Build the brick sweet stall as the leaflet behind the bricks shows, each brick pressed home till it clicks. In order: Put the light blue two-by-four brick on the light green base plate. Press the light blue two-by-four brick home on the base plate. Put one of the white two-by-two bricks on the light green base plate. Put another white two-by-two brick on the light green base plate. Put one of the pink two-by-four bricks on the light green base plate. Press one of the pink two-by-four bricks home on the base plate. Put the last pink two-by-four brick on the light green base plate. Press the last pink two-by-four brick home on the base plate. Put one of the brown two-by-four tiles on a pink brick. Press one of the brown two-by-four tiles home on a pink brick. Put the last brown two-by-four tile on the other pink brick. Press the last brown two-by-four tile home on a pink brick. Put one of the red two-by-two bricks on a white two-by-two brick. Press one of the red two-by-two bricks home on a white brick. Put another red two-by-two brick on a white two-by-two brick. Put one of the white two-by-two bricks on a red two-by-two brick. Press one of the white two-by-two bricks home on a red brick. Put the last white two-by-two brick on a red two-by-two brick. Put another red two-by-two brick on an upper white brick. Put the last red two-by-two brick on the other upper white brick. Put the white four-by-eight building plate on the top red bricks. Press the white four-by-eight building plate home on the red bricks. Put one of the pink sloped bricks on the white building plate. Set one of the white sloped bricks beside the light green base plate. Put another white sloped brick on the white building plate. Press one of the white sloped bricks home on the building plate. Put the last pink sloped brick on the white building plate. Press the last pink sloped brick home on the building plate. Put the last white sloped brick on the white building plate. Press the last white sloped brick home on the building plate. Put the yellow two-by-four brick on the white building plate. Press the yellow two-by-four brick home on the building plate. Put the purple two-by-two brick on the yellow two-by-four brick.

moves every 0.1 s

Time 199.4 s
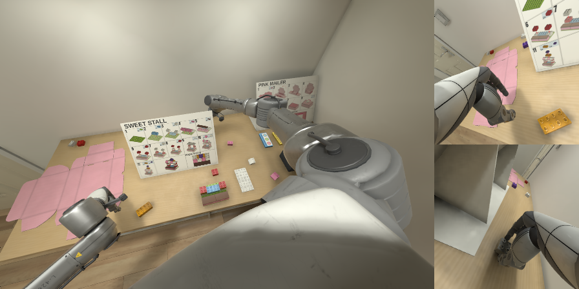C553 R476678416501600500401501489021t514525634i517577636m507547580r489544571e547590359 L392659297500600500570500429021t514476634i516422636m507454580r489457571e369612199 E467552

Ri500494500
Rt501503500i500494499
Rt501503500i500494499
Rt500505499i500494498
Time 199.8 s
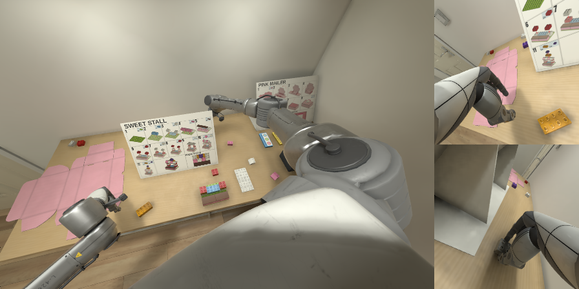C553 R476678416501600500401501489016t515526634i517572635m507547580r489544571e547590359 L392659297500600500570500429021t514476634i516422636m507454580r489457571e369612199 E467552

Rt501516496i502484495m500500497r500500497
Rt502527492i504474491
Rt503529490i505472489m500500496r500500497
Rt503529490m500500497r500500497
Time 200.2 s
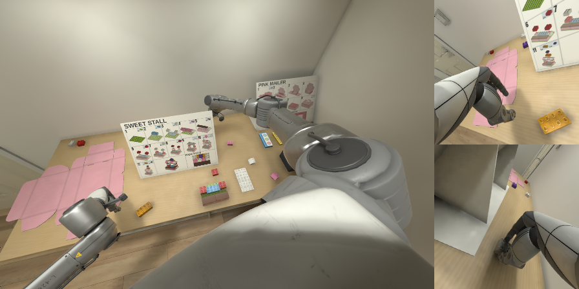C553 R476678416501600500401501489014t515528634i517569635m507547577r489544569e547590359 L392659297500600500570500429021t514476634i516422636m507454580r489457571e369612199 E467552

Rt503530490m500500497r500500497
Rt502529491i501472489m500500497r500500497
Rt503528490m500500497r500501497
Rt503529490m500500497r500501497
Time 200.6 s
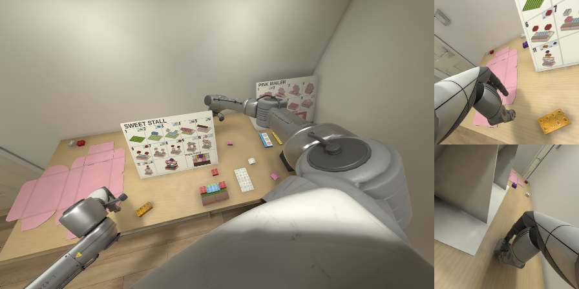C553 R476678416501600500401501489014t515528634i516570635m507547573r489544565e547590359 L392659297500600500570500429021t514476634i516422636m507454580r489457571e369612199 E467552

Rt503529490m500500497r500501497
Rt503529490m500500497r500501497
R500498498t503529490m500501497
Rt503529490r500501498
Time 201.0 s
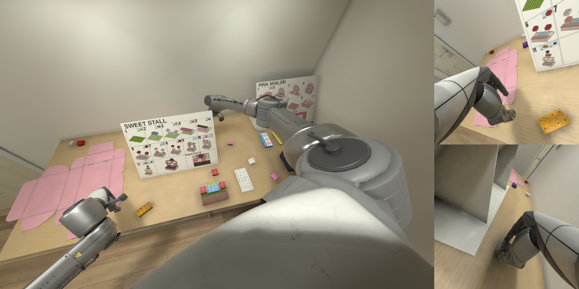C553 R475678416501600500401501489014t515528634i517570635m507547569r489545561e547590359 L392659297500600500570500429021t514476634i516422636m507454580r489457571e369612199 E467552

Rt503529490r500501499
Rt503529490m500501499
Rt503529490
R500497499t503529490
R501490500499500500500t503529490
R502481501498500500500t503529490
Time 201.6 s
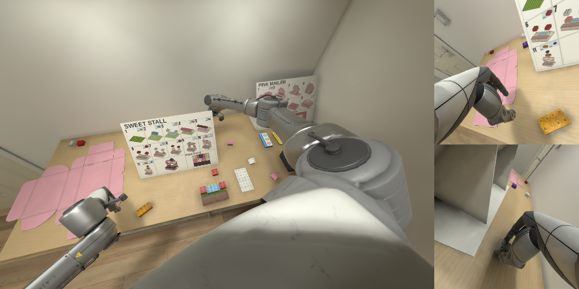C553 R476677416501600499401501489015t515528634i517570635m507549568r489546560e548590359 L392659297500600500570500429021t514476634i516422636m507454580r489457571e369612199 E467552

R506470505495500500500t503529490
R512462508492500499500t503529490
R520456506491498499500t503529490e500476511
R528454502492495499500t503529490
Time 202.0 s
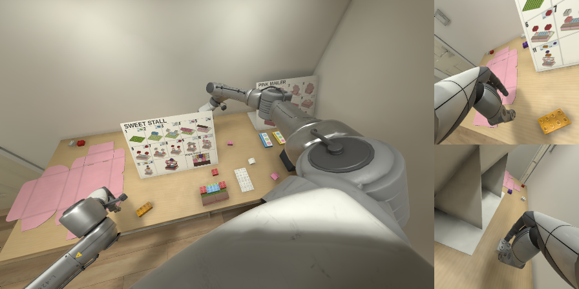C553 R480663418501600490401500488015t515528634i517570635m507549568r489546560e550582362 L392659297500600500570500429021t514476634i516422636m507454580r489457571e370612199 E467552

R535454496494492499500t503529490
R539456491496490499500t503529490
R542461486498489499500t503529490
R544464483499488500500t503529490
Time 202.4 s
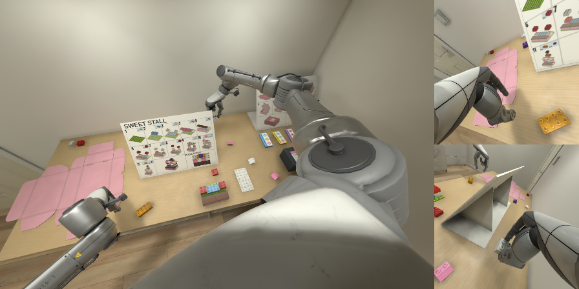C553 R495646416504599486403501475015t515528634i517570635m507549568r489546560e563573363 L392658297500600500570500429021t514476634i516422636m507454580r489457571e369612199 E467552

R545467481499488500500t503529490e537477494
R546469480500488500500t503529490
R546473478501490500500t503529490
R546478475501493501500t503529490
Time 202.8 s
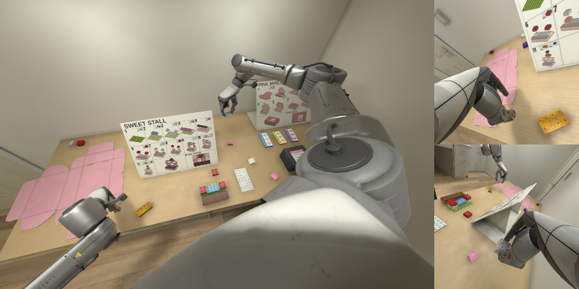C553 R513633408506599488408501460015t515528634i517570635m507549568r489546560e581563359 L392658297500600500570500429021t514476634i516422636m507454580r489457571e369612199 E467552

R543491472502500502500t503529490
R536505470503507502500t503529490
R520520469503513501500t503529490e536488477
R502528468503516501500t503529490
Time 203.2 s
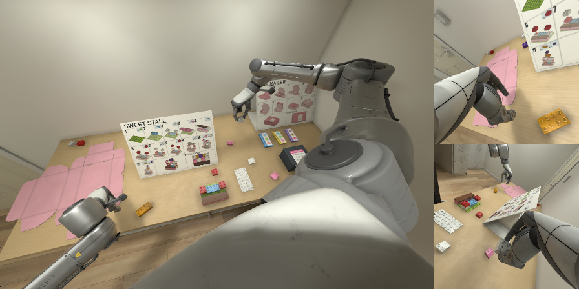C553 R527634397503600493406501467015t515528634i517570635m507549568r489546560e599556349 L392658297500600500570500429021t514476634i516422636m507454580r489457571e369612200 E467552

R487529463503514501500t503529490
R478525456503510501500t503529490
R474520451503506501500t503529490
R472516450502503501500t503529490
